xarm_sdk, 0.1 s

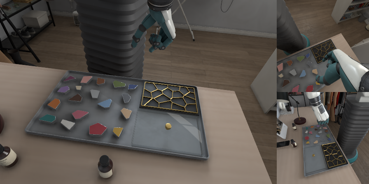R 331 -446 288, -45 -20 -87, 55 71 -45, 36, tips 15 12 125, 15 82 125, 6 44 74, -10 40 66, -22 39 60. Base. Camera 488 -883 544, -25 67 -70, 92 40 5
arm.set_servo_cartesian([331.2, -446.3, 288.1, -152.7, -12.1, 136.1])
arm.set_gripper_position(318)
arm.move_thumb(14.8, 11.9, 124.5)
arm.move_index(15.1, 81.9, 125.3)
arm.move_middle(5.9, 43.8, 74.2)
arm.move_ring(-9.6, 40.1, 66.2)
arm.move_little(-21.5, 38.9, 59.5)
base.move(0.0, 0.0, 0.0)

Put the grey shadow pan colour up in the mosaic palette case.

arm.set_servo_cartesian([332.5, -462.3, 287.7, -151.8, -12.3, 137.4])
arm.move_thumb(14.7, 12.0, 124.5)
arm.move_index(15.0, 81.9, 125.3)
arm.move_middle(5.9, 43.8, 73.7)
arm.move_ring(-9.7, 39.6, 66.3)
arm.move_little(-21.4, 38.9, 59.5)
